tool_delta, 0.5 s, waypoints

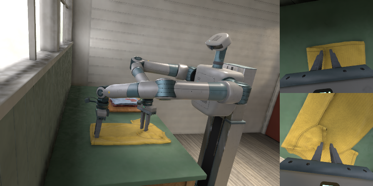R 97 565 1152, 0 100 -1, -68 1 73, 28. L -182 567 1009, -10 99 -3, -27 0 96, 28. Base. Camera 590, 3 28 96, 99 -12 0

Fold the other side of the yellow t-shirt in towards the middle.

R499527468499500509507 L495502467499500500506 B500500500
